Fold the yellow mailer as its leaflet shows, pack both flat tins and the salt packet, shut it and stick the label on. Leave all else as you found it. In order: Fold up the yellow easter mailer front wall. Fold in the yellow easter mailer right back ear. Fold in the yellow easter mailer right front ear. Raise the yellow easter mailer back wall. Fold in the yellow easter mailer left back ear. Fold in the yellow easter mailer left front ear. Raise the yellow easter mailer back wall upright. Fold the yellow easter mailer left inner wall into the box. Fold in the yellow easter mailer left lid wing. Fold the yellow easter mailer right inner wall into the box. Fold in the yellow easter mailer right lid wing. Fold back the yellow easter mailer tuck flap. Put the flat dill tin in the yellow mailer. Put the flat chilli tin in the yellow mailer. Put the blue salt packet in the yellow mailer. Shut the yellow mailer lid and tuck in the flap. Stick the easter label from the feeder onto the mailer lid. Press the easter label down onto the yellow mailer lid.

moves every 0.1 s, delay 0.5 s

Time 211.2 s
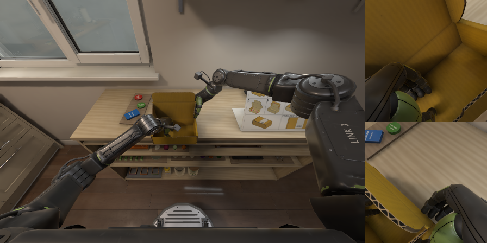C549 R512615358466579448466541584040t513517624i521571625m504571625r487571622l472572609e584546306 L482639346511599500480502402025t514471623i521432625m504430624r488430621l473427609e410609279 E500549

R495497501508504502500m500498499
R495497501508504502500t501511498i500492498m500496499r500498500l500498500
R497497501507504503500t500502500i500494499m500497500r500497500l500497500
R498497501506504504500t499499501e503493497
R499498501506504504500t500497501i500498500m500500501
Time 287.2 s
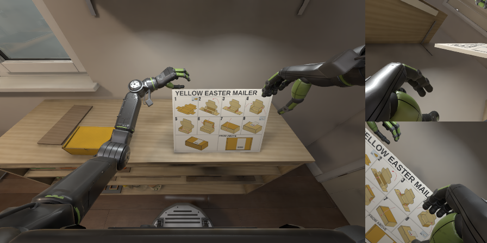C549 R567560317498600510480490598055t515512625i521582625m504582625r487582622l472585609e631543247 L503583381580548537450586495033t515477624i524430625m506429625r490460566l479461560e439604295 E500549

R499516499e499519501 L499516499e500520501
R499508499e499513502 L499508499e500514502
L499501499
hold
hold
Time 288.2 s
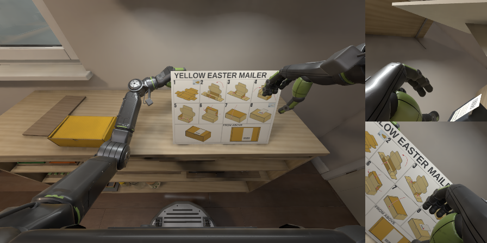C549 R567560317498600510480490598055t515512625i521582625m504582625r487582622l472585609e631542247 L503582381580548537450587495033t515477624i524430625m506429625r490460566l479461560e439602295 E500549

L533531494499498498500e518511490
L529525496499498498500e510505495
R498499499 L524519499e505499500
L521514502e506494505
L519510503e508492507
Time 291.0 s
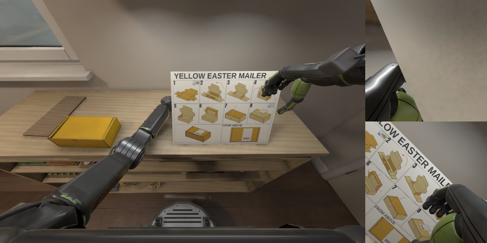C549 R567560317498600510480490598055t515512625i521582625m504582625r487582622l472585609e631542247 L536604382580546538453588492033t515477624i524430625m506429625r490460566l479461560e454599297 E500549

Lt500495500i500505500
Lt500495500i500505500m500505500
Li500505500m500505500
Lt500496500i500505500m500505500
Lt500496500i500506500m500505500
Lt500496500i500506500m500505500
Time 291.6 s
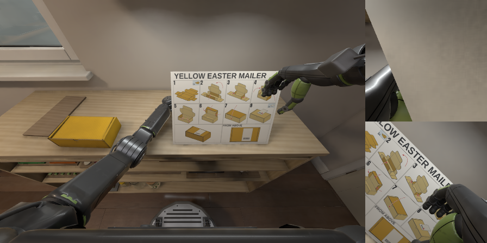C549 R567560317498600510480490598055t515512625i521582625m504582625r487582622l472585609e631542247 L536603382580546538453588492025t515473624i524434625m506433625r490460566l479461560e454599297 E500549

Lt500496500i500506500m500505500
Lt500496500i500506500m500505500
Lt500495500i500501500m500505500
Lt499495500m500505500
Lt499495500i499500499m500504500
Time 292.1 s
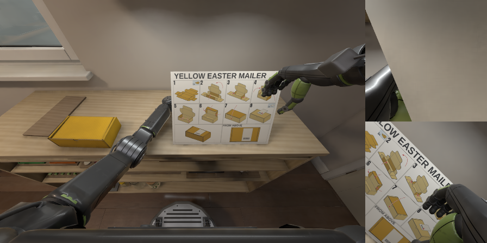C549 R567560317498600510480490598055t515512625i521582625m504582625r487582622l472585609e631542247 L536603382580546538453588492012t515467624i524441626m506440625r490460566l479461560e454599297 E500549

Lt500495500m500501500
Lt501493497i499506498m500504497r500500499l500500499
Lt501486494i498509497m499508495r500500497l500500497
Lt502480490i497512495m499512493l501500497
Lt502480491i498511496r500500497
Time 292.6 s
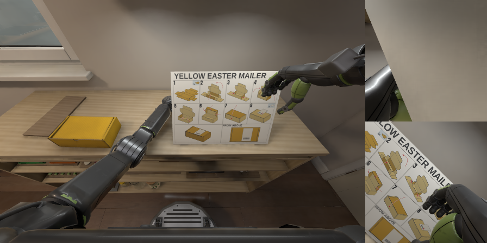C549 R567560317498600510480490598055t515512625i521582625m504582625r487582622l472585609e631542247 L536603382580546538453588492001t515462625i524444626m506446626r490460566l479461560e454599297 E500549

Lr500500497l501499498
Lt502482492l501500498
Lr500500497l500500498
Lr500500497l500500498
Ll500500498
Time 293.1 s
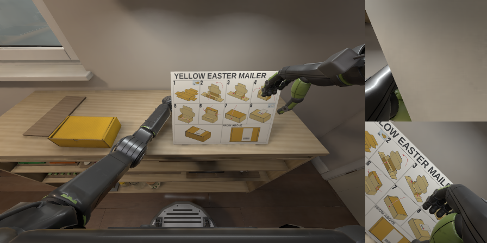C549 R567560317498600510480490598055t515512625i521582625m504582625r487582622l472585609e631542247 L536603382580546538453588492000t515459624i523447625m507447625r490460563l479461557e454599297 E500549

Lr500499497l500499498
L499499498499500499500
L498496499498500497500
L497491501498499495500t503482492i497509496r500499499l500499498
L497487502497498494500e498499501
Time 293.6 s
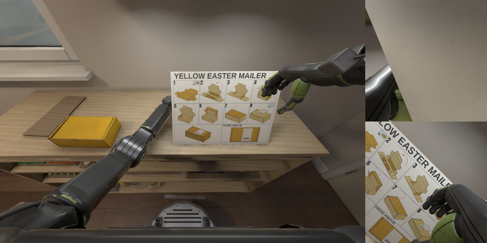C549 R567560317498600510480490598055t515512625i521582625m504582625r487582622l472585609e631542247 L536603382580546538453588492000t515458623i525447625m508447625r490460559l479460554e454599297 E500549

L496486502497498493500e497499502
L494483502499499492500r499499499e498498502
L492480502500500491500e498497502
L488478501501500492500e493497503
L482479500502500493500e488499503
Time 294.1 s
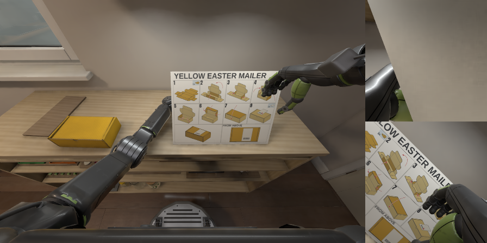C549 R567560317498600510480490598055t515512625i521582625m504582625r487582622l472585609e631542247 L536601383582543538458590489000t516459624i524448625m508447625r490459557l478459552e454599297 E500549

L473480500502501495500e483501501
L465481499502501497500
L458481498503501499500
L453482496
L450483495501501501500
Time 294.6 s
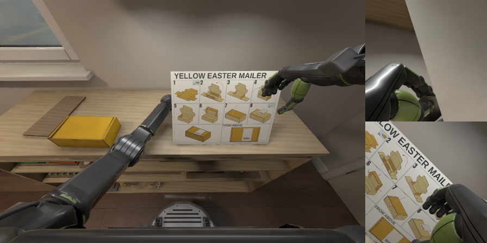C549 R567560317498600510480490598055t515512625i521582625m504582625r487582622l472585609e631542247 L533593384586533538470595487000t516458623i524448625m508447625r490458556l478458551e452598298 E500549

L452484495501500501500
L470489497501500501500
L490496498
hold
hold
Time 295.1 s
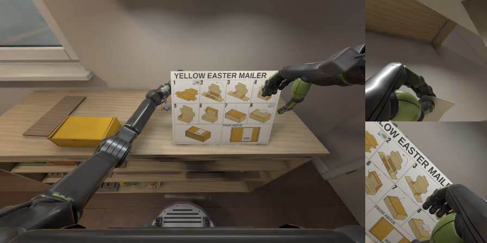C549 R567560317498600510480490598055t515512625i521582625m504582625r487582622l472585609e631542247 L514582384588527538475596491000t516458623i524448625m508447625r490458556l478458551e438600297 E500549

hold
hold
R498497498 L498497499
R499491499e500492500 L498491499e500490501
R499482499e500483500 L499482499e500481501
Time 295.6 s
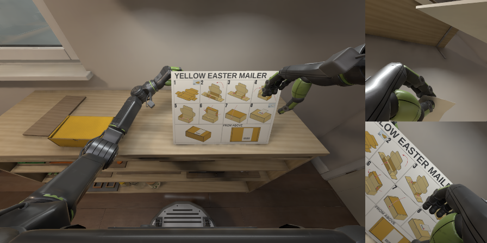C549 R567560317498600510480490598055t515512625i521582625m504582625r487582622l472585609e631542247 L501578383588528538473596492000t516458623i524448625m508447625r490458556l478458551e429600295 E500549

R499475499e500477501 L499474499e500476501
R499472499e499476502 L499473499e500476501
R499473499e499476502 L499473499e500476501
R499476499e500477501 L499476499t503483493m497511494r500499500e500477501
R499478498e500478500 L499477498e501478501
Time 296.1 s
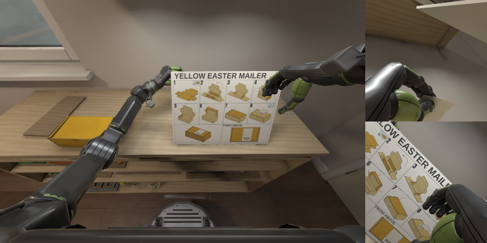C549 R567560317498600510480490598055t515512625i521582625m504582625r487582622l472585609e631541247 L501578383588528538473596492000t516458623i524448625m508447625r490458556l478458551e429598296 E500549

R499481498e500480499 L499481498e501479500
R499487499e501485499 L499488498e502484500
Lm500509495
L499499499
R498499498
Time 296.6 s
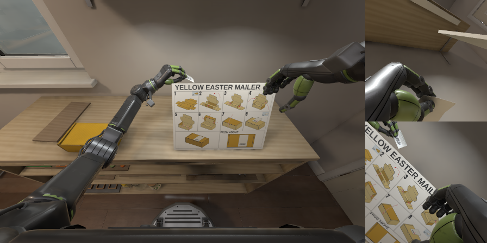C549 R567559317498600510480490598055t515512625i521582625m504582625r487582622l472585609e631540247 L501577383588528538473596492000t515458623i524448625m506448625r490458556l478458551e429598296 E500549

hold
hold
B500502500
B498509500
B496519501
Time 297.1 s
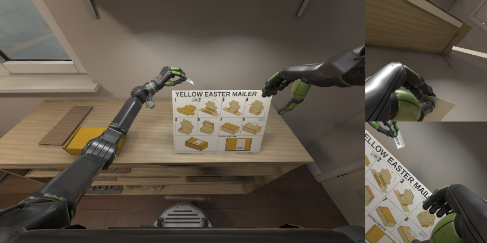C549 R567561317498600509480490598055t515512625i521582625m504582625r487582622l472585609e631542247 L501579383588528538473596492000t516458623i524448625m505448625r490457556l478458551e429600295 E500549

B494530501
Lt502483493i497510496m501509496 B493539501
B491548501
B489555502
B488560502
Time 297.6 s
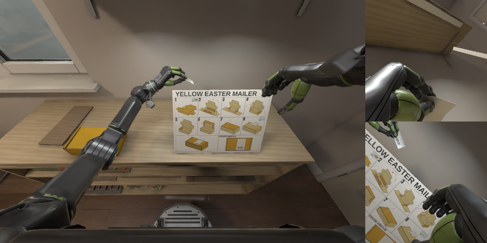C549 R566561317498600509480490598055t515512625i521582625m504582625r487582622l472585609e628542246 L500579383588528538473596491000t516458623i524448625m505448625r490457556l478458551e426600294 E500549

B488564502
B488566502
B487567502
B487565502
B488562501
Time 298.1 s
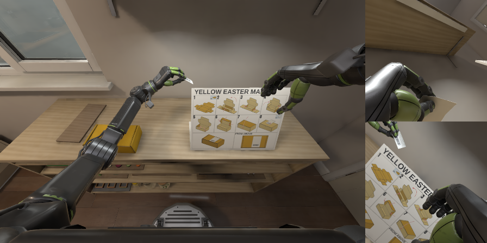C549 R566560317498600510480490598055t515512625i521582625m504582625r487582622l472585609e627542246 L500579383588528538473596492000t516458623i523448625m508449625r490457556l478458551e425600294 E500549

B490556501
B491550501
B492542502
B493534501
Lt501483493m498509495 B495524501
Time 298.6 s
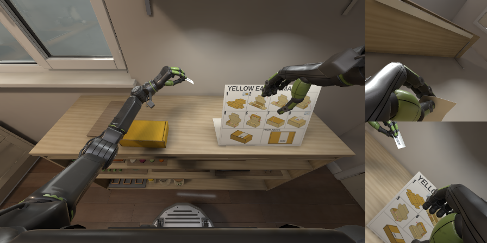C549 R567560317498600510480490598055t515512625i521582625m504582625r487582622l472585609e628542246 L501579383588528538473596492000t516458623i523448625m508449625r490457556l478458551e426600295 E500549

B497513500
hold
hold
hold
hold
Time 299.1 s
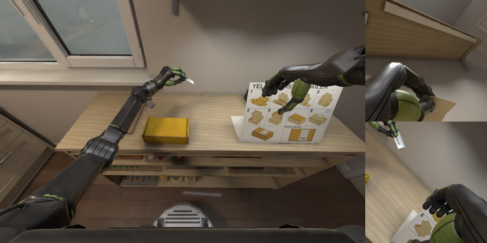C549 R567560317499600510480490598055t515512625i521582625m504582625r487582622l472585609e631542247 L501579383588528538473596492000t516458623i523448625m508449625r490457556l478458551e429600295 E500549

hold
hold
hold
hold
Lt500484494
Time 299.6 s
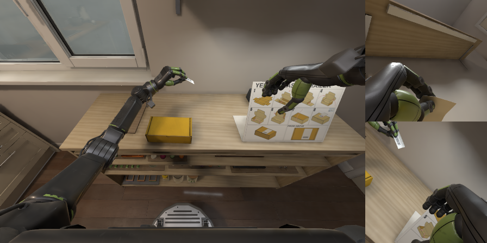C549 R567561317498600509480490598055t515512625i521582625m504582625r487582622l472585609e630542247 L501579383588528538473596492000t516458623i523448625m507449625r490457556l478458551e428600295 E500549

hold
R492506502501498500500t500489500i500511500m500511500r500511500l501506500 L496501494497500498500
R478520507502495500500t500479499i500522499m500522500r500520500l500515496 L490506483491499494500
R468531512502492501500t500470494i500530494m500531495r501529495l500523489 L485510474486498491500e485530470
R464535514502491501500i500523493r501520496l500519490 L483510471484497490500
